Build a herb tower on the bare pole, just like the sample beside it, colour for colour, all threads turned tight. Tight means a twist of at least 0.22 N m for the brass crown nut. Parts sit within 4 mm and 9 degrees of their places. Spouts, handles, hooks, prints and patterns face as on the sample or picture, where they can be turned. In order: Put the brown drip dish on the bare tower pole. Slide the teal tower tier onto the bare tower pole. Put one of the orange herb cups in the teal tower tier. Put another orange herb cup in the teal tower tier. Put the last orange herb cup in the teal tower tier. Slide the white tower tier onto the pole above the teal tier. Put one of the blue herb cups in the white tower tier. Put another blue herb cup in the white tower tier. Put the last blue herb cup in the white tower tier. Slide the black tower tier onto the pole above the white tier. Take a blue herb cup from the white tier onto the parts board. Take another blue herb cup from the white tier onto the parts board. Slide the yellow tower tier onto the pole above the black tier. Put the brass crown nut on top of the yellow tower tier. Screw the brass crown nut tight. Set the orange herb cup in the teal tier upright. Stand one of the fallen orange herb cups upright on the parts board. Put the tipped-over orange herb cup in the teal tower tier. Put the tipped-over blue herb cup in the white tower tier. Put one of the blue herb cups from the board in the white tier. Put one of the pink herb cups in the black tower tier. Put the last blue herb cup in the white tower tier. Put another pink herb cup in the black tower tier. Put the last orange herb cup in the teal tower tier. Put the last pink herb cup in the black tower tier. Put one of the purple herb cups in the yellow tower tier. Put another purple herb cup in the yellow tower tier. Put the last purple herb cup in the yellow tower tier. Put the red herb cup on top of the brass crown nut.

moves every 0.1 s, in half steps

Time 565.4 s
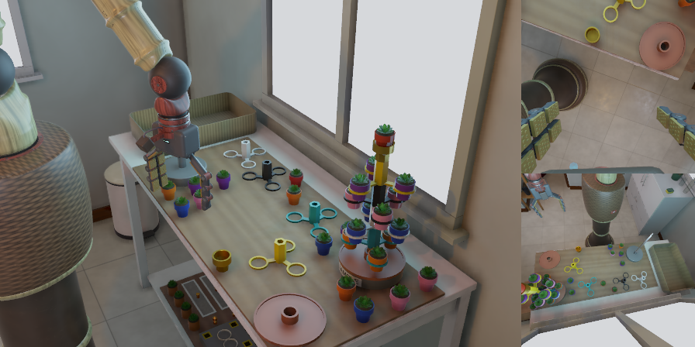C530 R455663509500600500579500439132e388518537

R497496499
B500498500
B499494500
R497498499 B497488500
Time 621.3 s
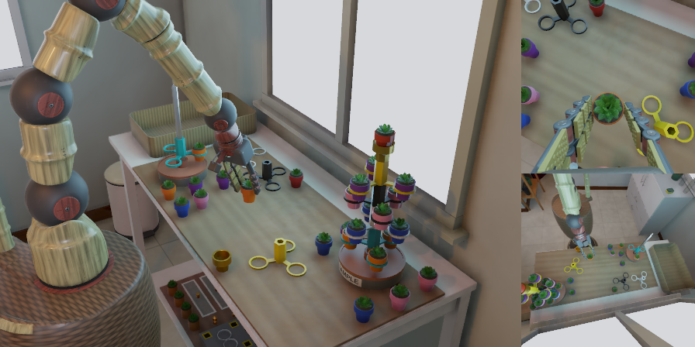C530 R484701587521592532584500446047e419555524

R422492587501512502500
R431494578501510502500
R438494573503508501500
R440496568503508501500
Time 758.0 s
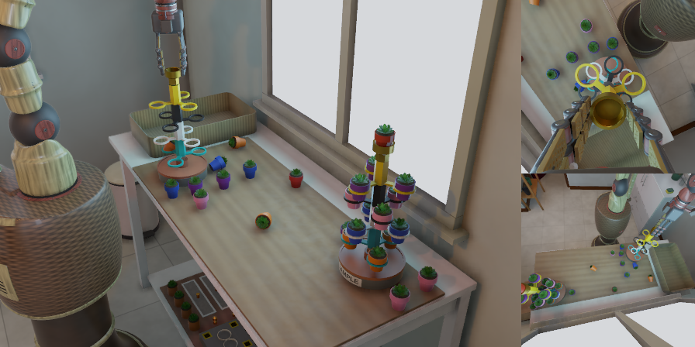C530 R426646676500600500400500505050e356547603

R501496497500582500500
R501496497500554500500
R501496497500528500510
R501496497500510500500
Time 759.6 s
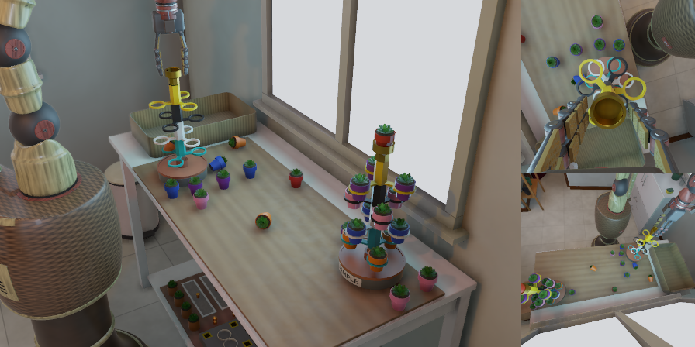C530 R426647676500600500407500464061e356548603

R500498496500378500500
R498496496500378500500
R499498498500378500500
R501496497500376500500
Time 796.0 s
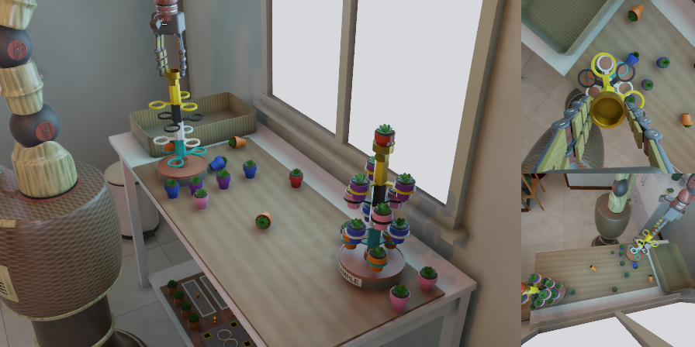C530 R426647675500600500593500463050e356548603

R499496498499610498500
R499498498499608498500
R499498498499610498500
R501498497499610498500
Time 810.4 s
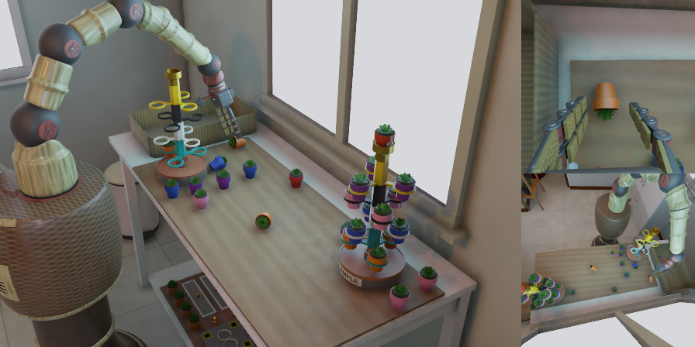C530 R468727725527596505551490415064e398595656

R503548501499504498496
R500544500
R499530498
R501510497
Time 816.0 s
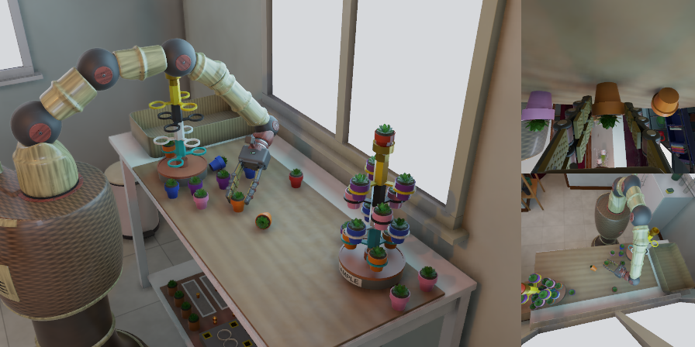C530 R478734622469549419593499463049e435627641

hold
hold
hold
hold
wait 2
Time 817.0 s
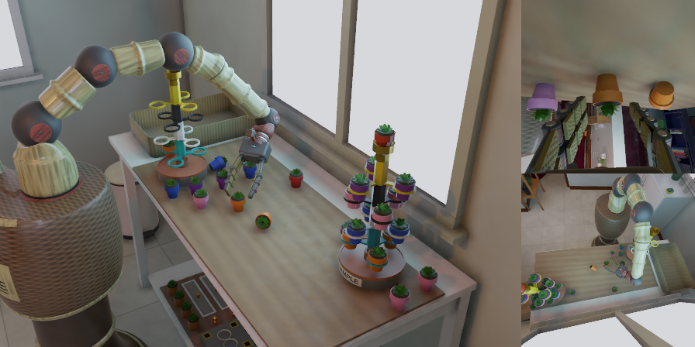C530 R479727625469554421593499463065e433622640

R506432508539504485500
R505444496553504481500
R501458484559504480500
R500468478561504479500
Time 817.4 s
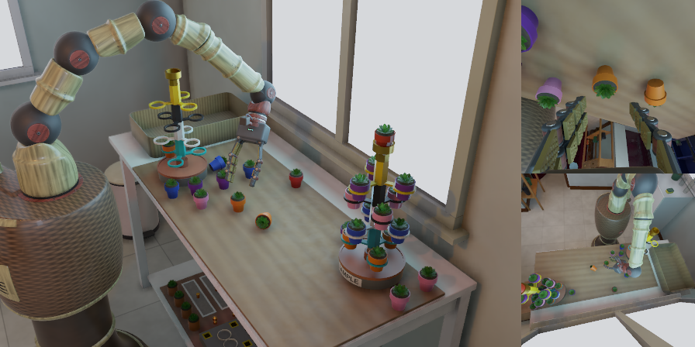C530 R481718624476578443592501461065e425597628

R502478472561504479500
R505482469562502481500
R508486462562502481500
R510490457562502481500
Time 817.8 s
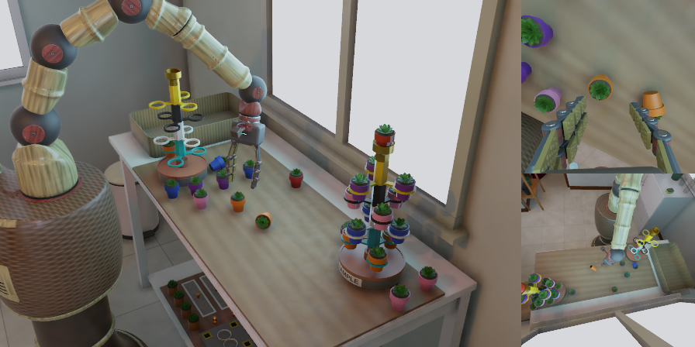C530 R482715617489599487592505461065e414579609

R515492453562500481500
R517498449562500481500
R521502447562500481500
R522508449562498481500
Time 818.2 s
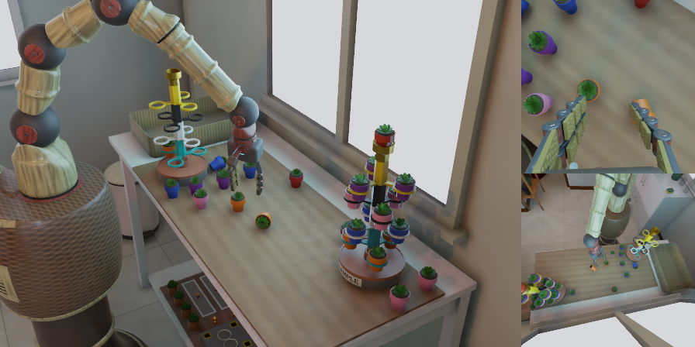C530 R486715608500597524593509464065e410575590

R523516451562496481500
R525522452559496480500
R529528446551498482500
R530532443539498485500
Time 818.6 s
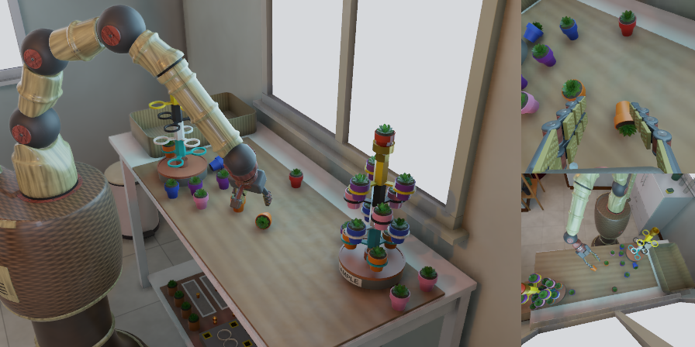C530 R493720596512577563595510470065e416587572

R523530451525498492500
R513520467
R504506485
R498498496
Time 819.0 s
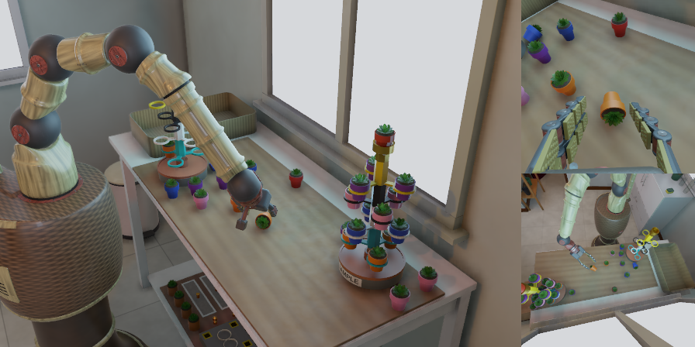C530 R495724590512572569595510472065e421596564

hold
hold
R501508502
R503522505
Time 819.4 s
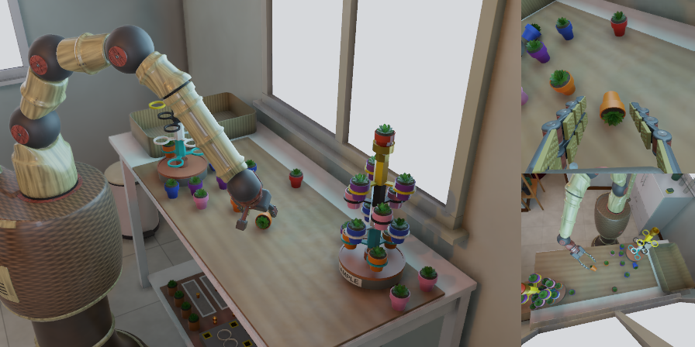C530 R496725590513572568595510472065e421596564

R505540511502500499500
R506548513501500497495
R503542510
R498528505
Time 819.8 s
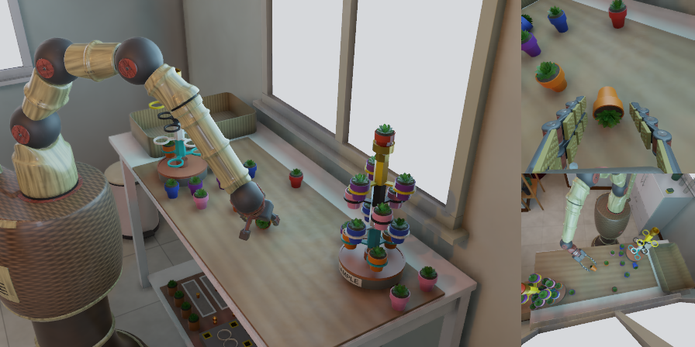C530 R497735592513571569595510472065e426603564

R496512500500502500500
hold
hold
R498496501500500500485
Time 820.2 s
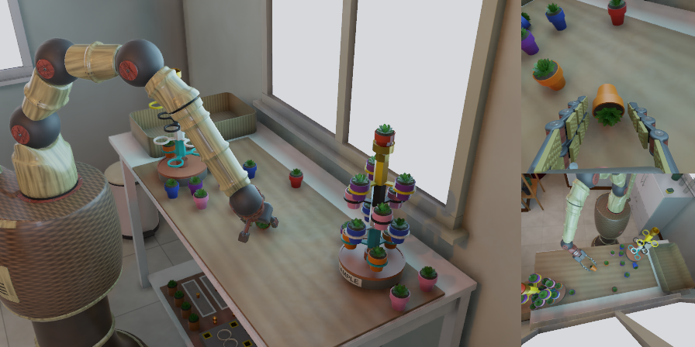C530 R497736592513571569595510471059e426604563

R498496501
hold
hold
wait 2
R498482501500500500497
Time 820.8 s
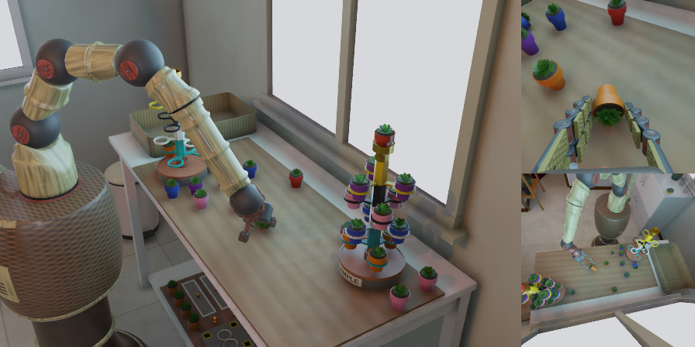C530 R497736592513571569595510471047e426604564

R496468506496502500500
R494446523488508503500
R486434545479516508500
R483430566469524513500
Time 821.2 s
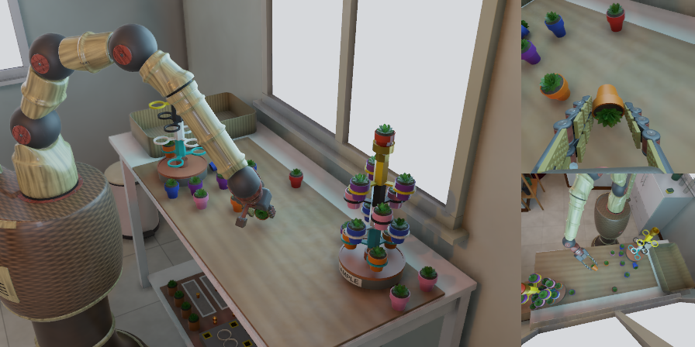C530 R496727596515577562593510465047e421594570

R477442580461528517500
R475456586461530521500
R476464583464530522500
R475470581464528522500
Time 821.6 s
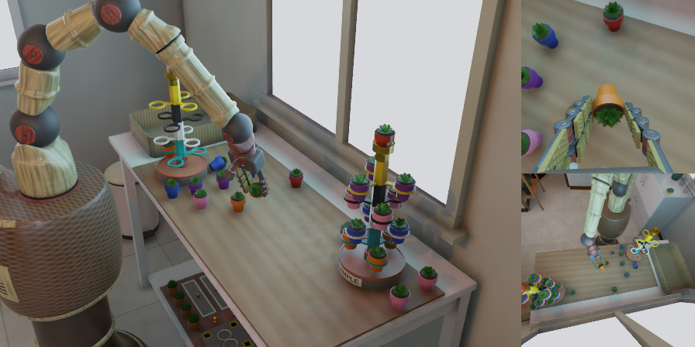C530 R492718613514592536582509444047e411577589

R472472583467528523500
R468474589468528525500
R464476594468530529500
R461478597467530532500
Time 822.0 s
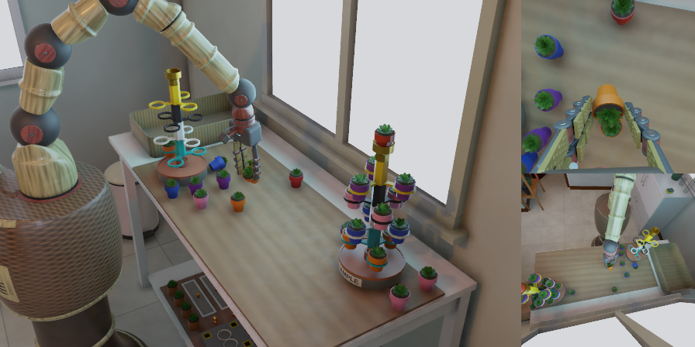C530 R486713631503599512568507427047e410573605

R460478600469530533500
R457480599470530535500
R452480597471530536500
R447482595475530539500
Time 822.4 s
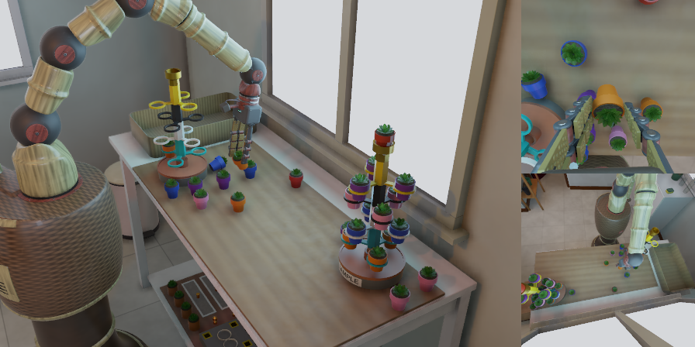C530 R477710652480598491551502414047e415580622

R444484594477530540500
R439486590479530544500
R432486585482530545500
R431490578484530544500
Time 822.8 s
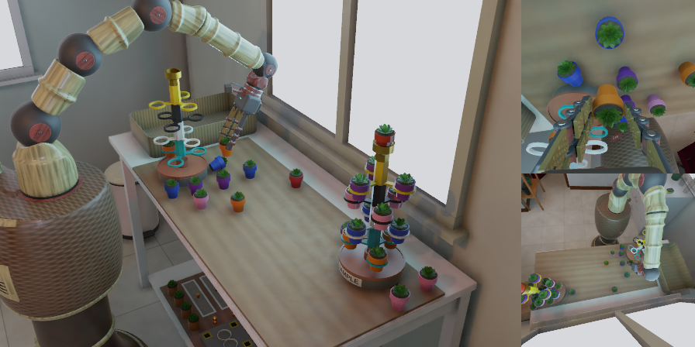C530 R466707670451586483532499405047e422593636

R434492570488526539500
R444494559494520532500
R458496541499514521500
R474498524501508511500
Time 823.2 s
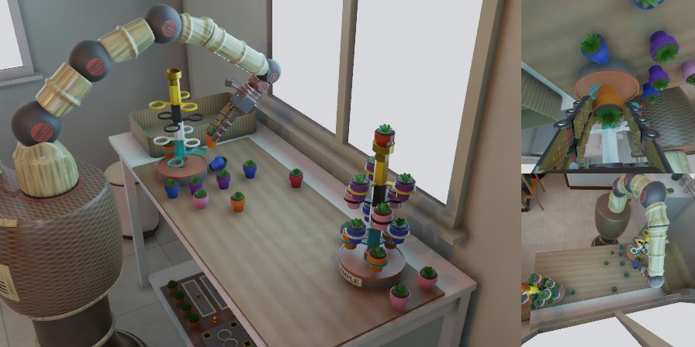C530 R455706683432572485519497402047e426603643

R487498509
hold
R497498499501502502500
hold
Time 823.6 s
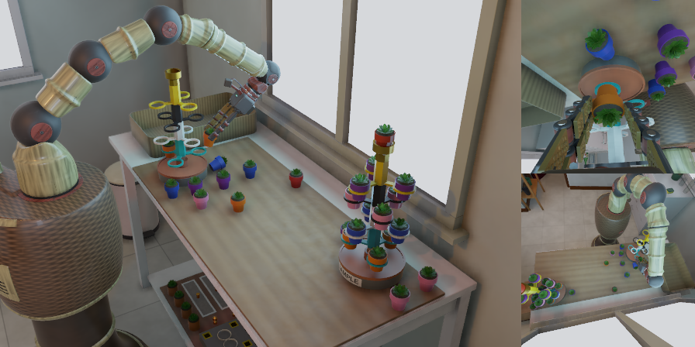C530 R454707684431571486517498402047e426604643

hold
R484502499
R470510497
R462510494
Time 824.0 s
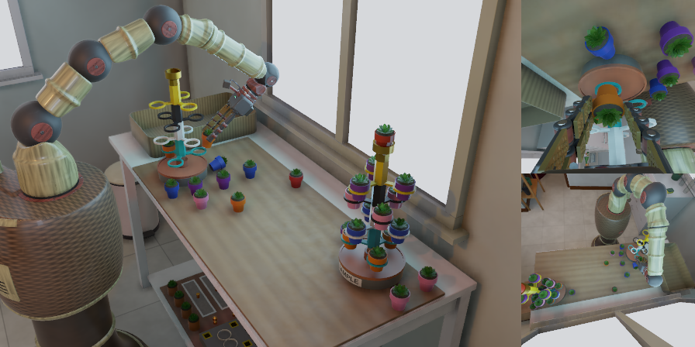C530 R451708684430570487517498401047e425603643

R462506492
R472504494
R482506495
R490512498
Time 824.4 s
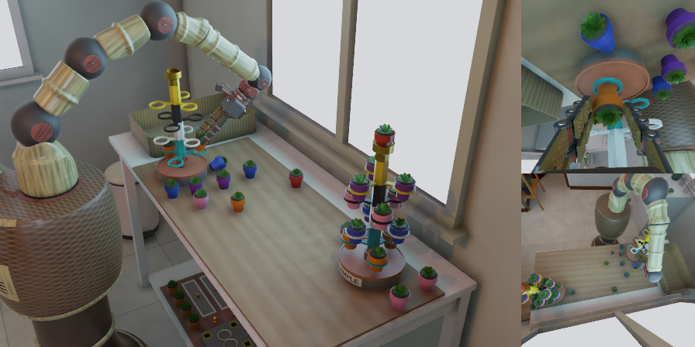C530 R446710682430570487517498401047e423601643

R492516497
R489518496502500495500
R489514496504500489500
R490508498504500485500
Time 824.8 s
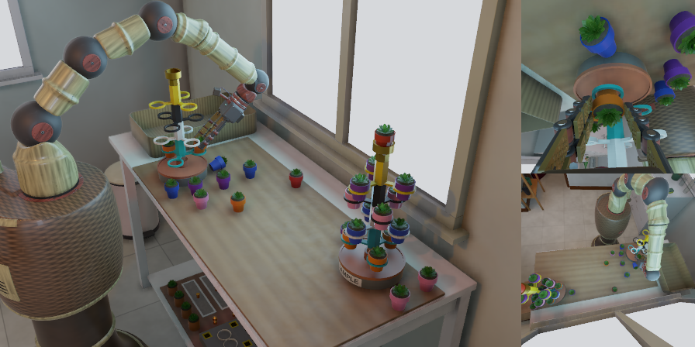C530 R445714682433573487517499401047e422600643

R489506496504500485500
R492502497504500485500
R492502497504500485500
R493504499504500480500
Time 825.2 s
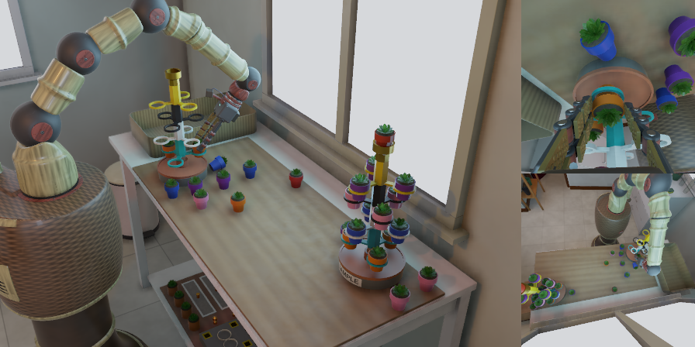C530 R443716682440580489517500401047e418594642

R493504499504500480500
R493498499504500485500
hold
hold
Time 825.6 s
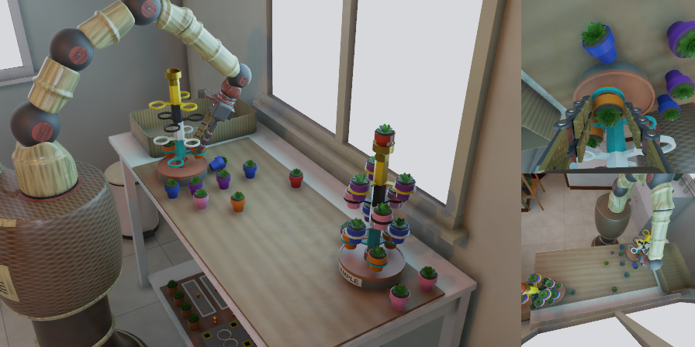C530 R442716682449585491517500401047e414589640

R500498500
hold
hold
R496498497
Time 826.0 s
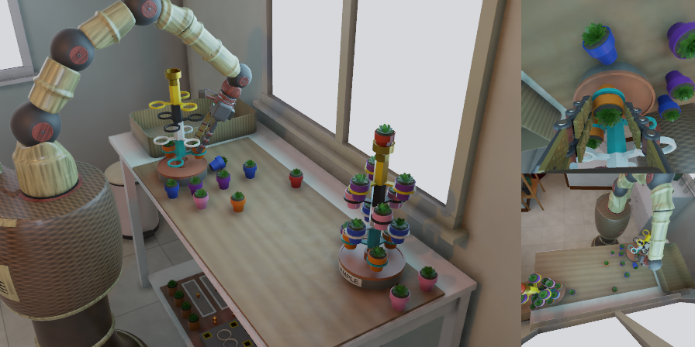C530 R442717682449585491517500401047e414589640

R496500497500500500513
hold
hold
hold
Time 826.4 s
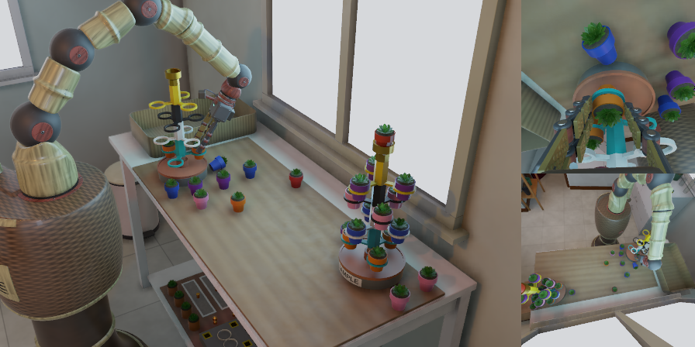C530 R442717682449585491517500401047e414589640

R497496499
hold
hold
hold
R510488502
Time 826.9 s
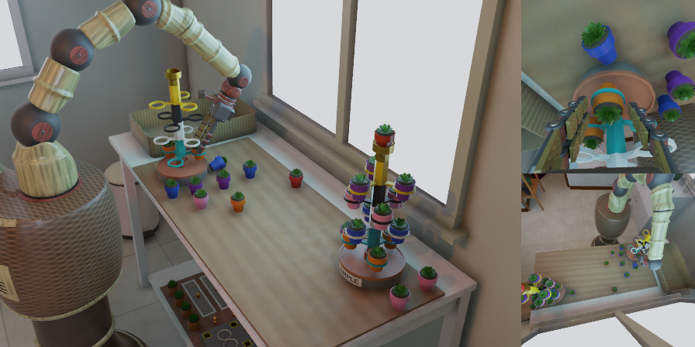C530 R442717682449585491517500401060e414589640

R521482506500498500500
R533480513504492503500
R537486515505484506500
R537498520509474509500
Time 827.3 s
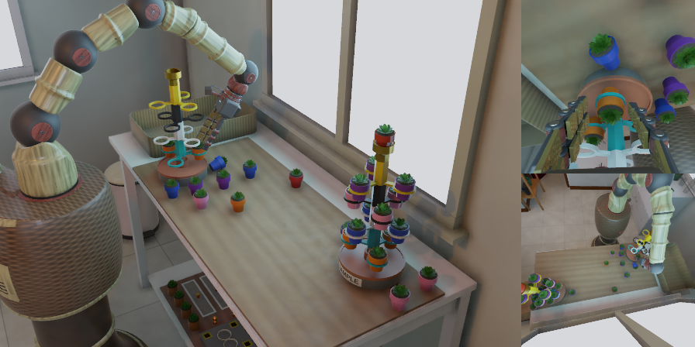C530 R448714684447584490522502403060e417592642

R531512518512464512504
R524518513514458515500
R525518506513458518500
R529522504510464515500
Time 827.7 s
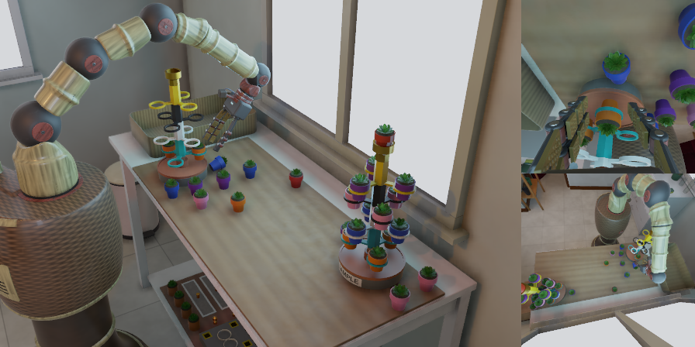C530 R455717687442580482547514413060e423605647

R531528505506472513500
R529528506504484507500
R522524505502492504500
R511510504
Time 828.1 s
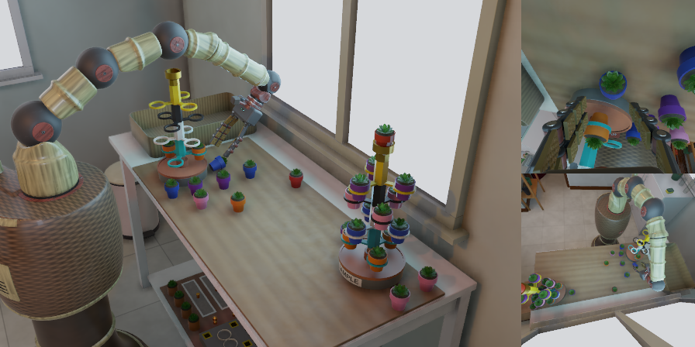C530 R461723688440576476557520420064e429618650

R500500500
hold
hold
R497508499
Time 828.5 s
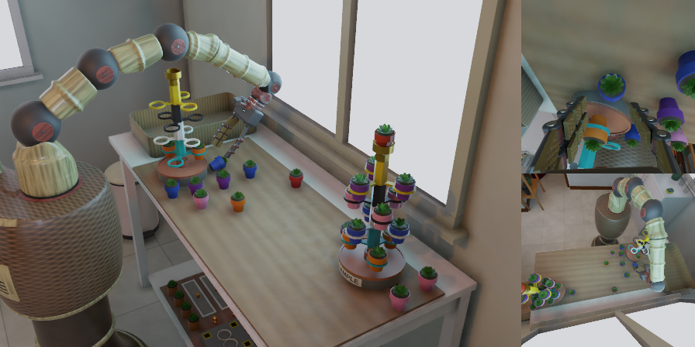C530 R462724688440577476557520421064e429618651

R498522501499498498500
R496540500500496500500
R493548499500496500496
R491544495
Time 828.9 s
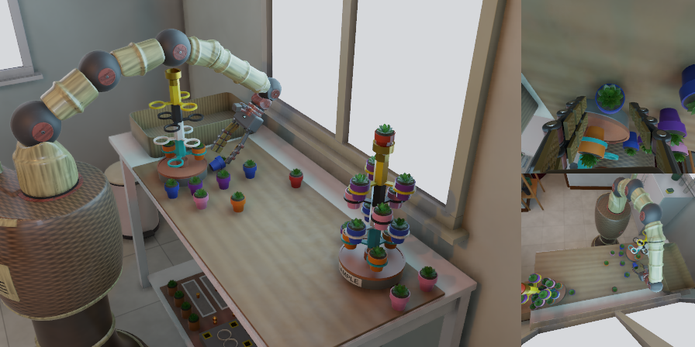C530 R461731688440576475559520422064e430624652

R495526498
R495510498
hold
Re505512511
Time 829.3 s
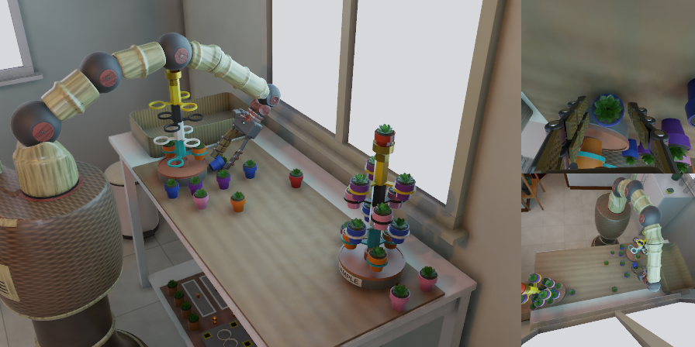C530 R461735688441576475559520422060e430626653

R497496499499500498485
hold
R497496499
hold
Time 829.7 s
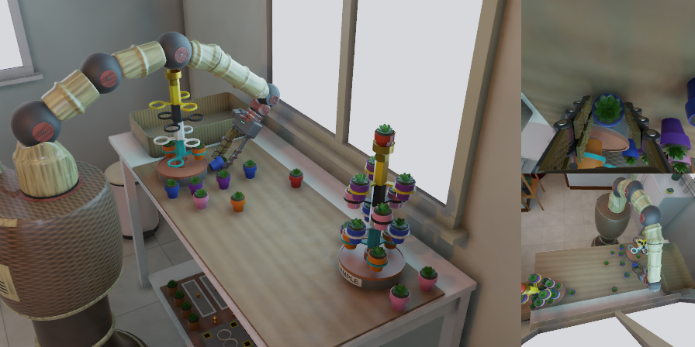C530 R461735688441577474559519422047e430625653

hold
hold
R500484500502496499497
R501468502505492496500
R505442502509484491500
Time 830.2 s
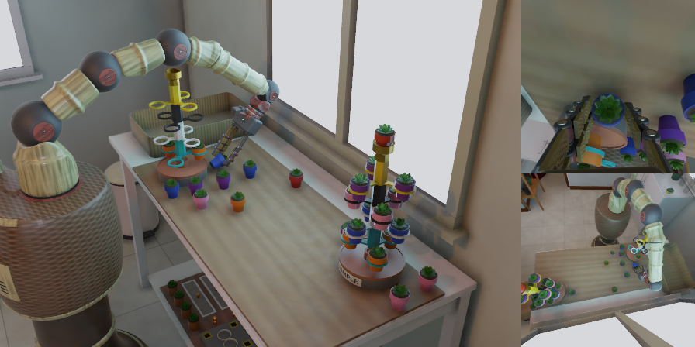C530 R462732689444578474562520424047e430623653

R507420501513476485500
R512398501517468480500
R515388499521462479500
R522390496525458479500
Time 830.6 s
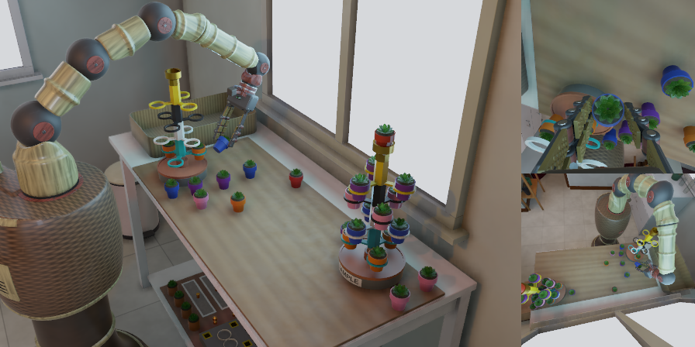C530 R465712689461588474581519444046e421603650

R526400489528454480500
R527414482531454482500
R531428476532454484500
R532442471535454485500
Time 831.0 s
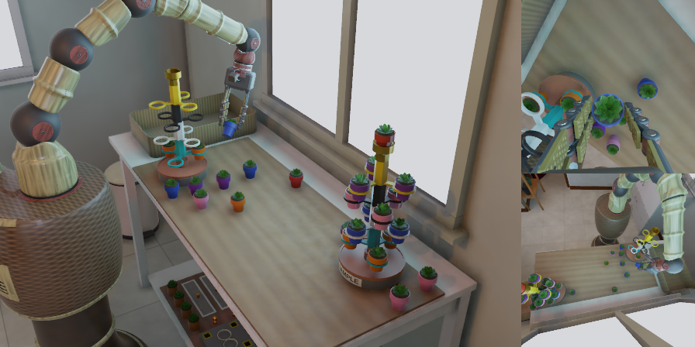C530 R471696685480597485596517477046e411583640

R534454465536452487500
R535466458538454490500
R536472456538454495500
R536476451536458496500
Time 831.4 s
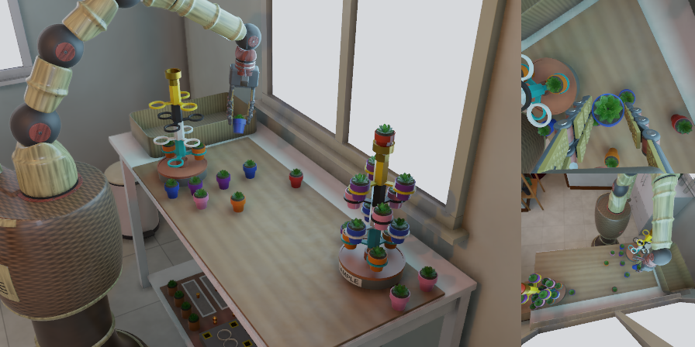C530 R478690677487599506598512513046e406574627

R535482449532464498500
R526490449524472499500
R514494451519478502500
R490488453520474504500
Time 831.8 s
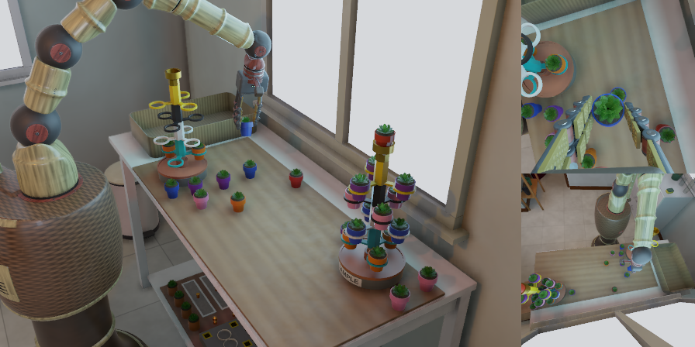C530 R483689667484597521594508534046e409572618

R470476452527468505500
R451464455533462508500
R441462458535460512500
R434466466535458516500
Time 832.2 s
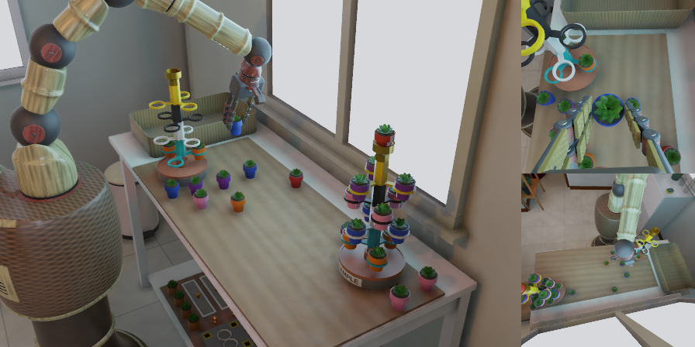C530 R474682658471589536581503559046e407569609

R428478475532458520500
R418496487531458523500
R411516497528460524500
R415534508523464524500
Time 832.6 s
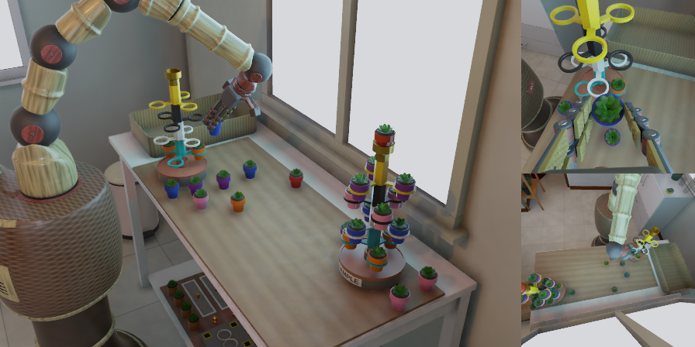C530 R460682655450576542564500577046e410571606

R425542515517472521500
R445536516511482513500
R465524510506490508500
R484508503
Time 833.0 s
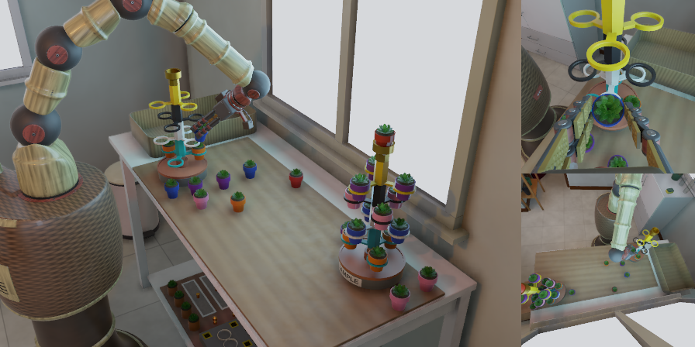C530 R449690658436566540552498586046e415577609

hold
R497496499
Re514500506
hold
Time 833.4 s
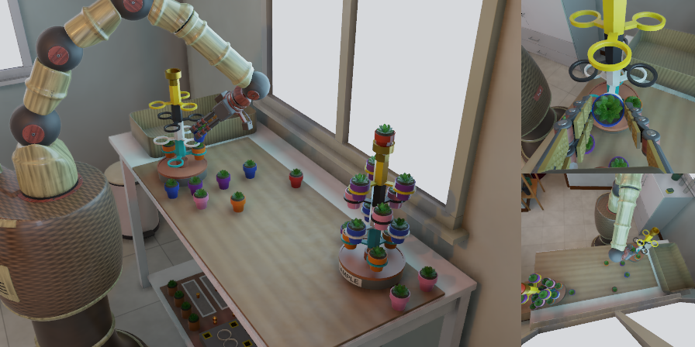C530 R449690658436566540552499586046e416577609

hold
hold
R486504507
R474512515502500499500
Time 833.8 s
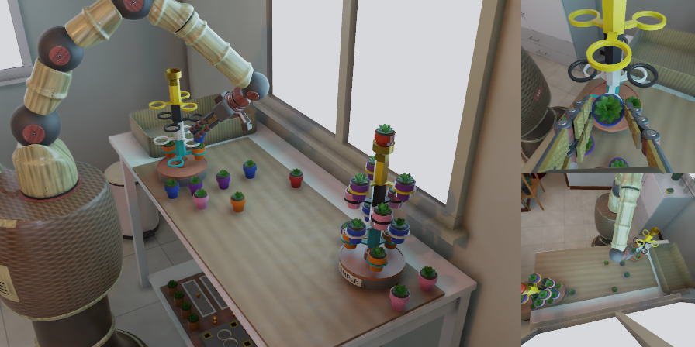C530 R447691659436566540552499586046e416577609

R468512520
R469506519
R478504515
R484506508
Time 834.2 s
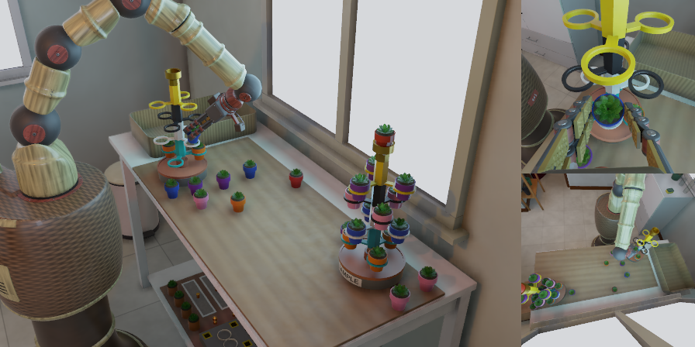C530 R442694663436566540551498586046e414576611

R491512504
R491516504499500498500
R491518504497500495500
R490514503494500492500
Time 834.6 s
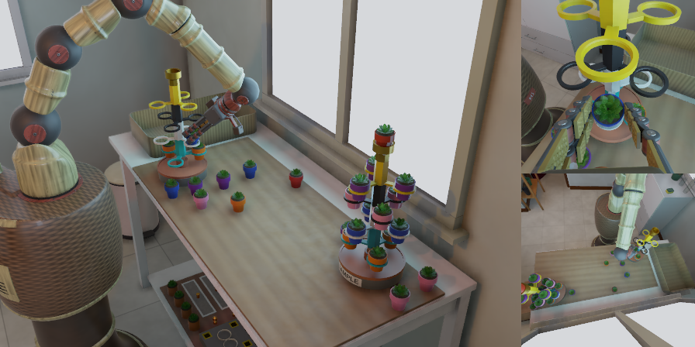C530 R441697663437567539551498586046e414577613

R490512503490500485500
R489510505488500479500
R489506505486500480500
R493502504488500484500
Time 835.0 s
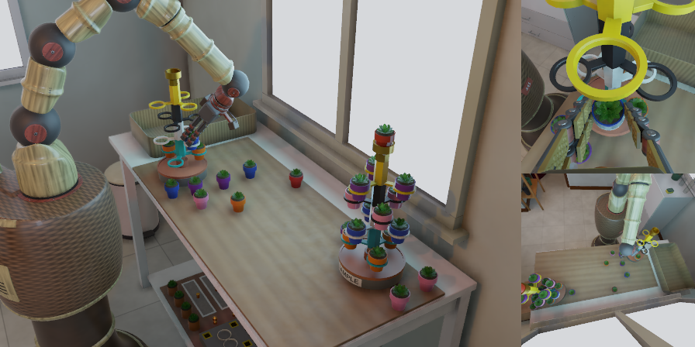C530 R440700664446578533551499586046e408573614

R496498500493500490500
R498496501497500495500
hold
hold
